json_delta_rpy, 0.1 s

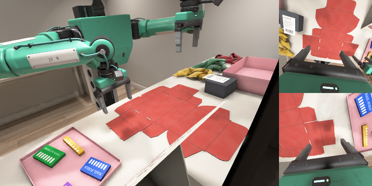R 515 -235 903, 0 8 -100, -1 -100 -8, 104. L 616 62 1068, 0 0 -100, 0 -100 0, 105. Base. Camera 940 -463 1184, -69 55 -46, 66 75 -9

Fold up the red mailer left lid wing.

{"right": {"position": {"x": 0.0, "y": 1.9, "z": -13.5}}, "left": {"position": {"x": 17.2, "y": 7.8, "z": -16.5}, "rotation": {"roll": -0.6, "pitch": -0.3, "yaw": -0.2}}}
